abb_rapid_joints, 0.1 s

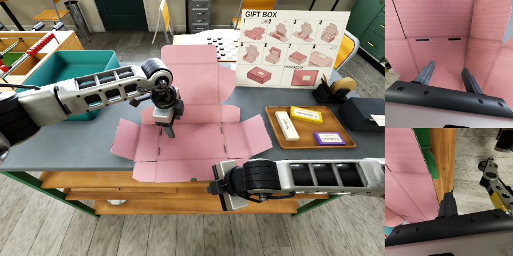R joints 47 44 -94 126 -146 61 165, 287 -58 835, 19 36 -91, -94 -20 -28, 0. L joints 67 24 -81 87 -112 80 140, 477 60 903, 7 -11 -99, 98 -20 9, 65. Torso joints 480. Base. Head 0 52. Camera 115 0 1346, 62 0 -78, 0 -100 0
T_ROB_R: MoveAbsJ [47.1,44.1,-93.8,126.3,-146.4,60.8,165.2], vmax, fine, tool0;
T_ROB_R: g_MoveTo 0.0;
T_ROB_L: MoveAbsJ [66.8,24.4,-81.0,87.1,-111.6,80.5,139.9], vmax, fine, tool0;
T_ROB_L: g_MoveTo 65.3;
Set_torso [479.7];
Set_base [0.0,0.0,0.0];
Set_head [0.0,51.6];

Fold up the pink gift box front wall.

T_ROB_R: MoveAbsJ [37.4,44.0,-87.9,123.7,-153.9,55.8,169.6], vmax, fine, tool0;
T_ROB_L: MoveAbsJ [64.6,21.3,-80.3,80.9,-110.7,79.1,144.4], vmax, fine, tool0;
